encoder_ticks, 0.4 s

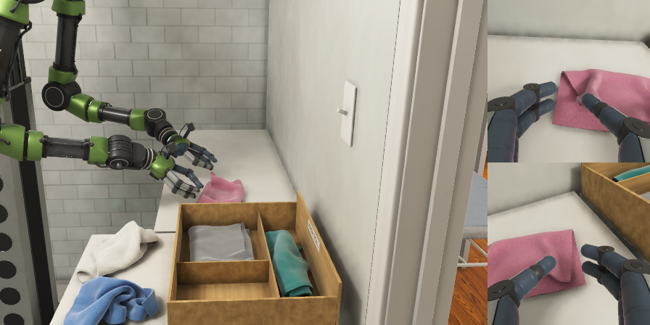R joints -17 -30 109 41 -15 69, 452 -155 72, 82 -24 -52, -30 -95 -4, 30, tips 0 -25 145, 12 23 146, -12 23 146. L joints -16 -20 103 64 -40 38, 493 50 72, 85 -16 -51, -17 -99 3, 31, tips 0 24 145, 12 -23 147, -12 -24 146. Torso joints 706. Base. Camera 494 -1484 602, 7 94 -32, 100 -7 1
1854,1707,3294,2511,1874,2833,30,0,-25,145,12,23,146,-12,23,146,1871,1825,3217,2782,1589,2479,31,0,24,145,12,-23,147,-12,-24,146,706,0,0,2048

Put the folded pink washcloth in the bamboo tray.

1855,1695,3331,2438,1832,2926,30,0,-25,145,12,23,146,-12,23,146,1873,1817,3260,2714,1552,2574,31,0,24,145,12,-23,147,-12,-24,146,705,0,0,2048
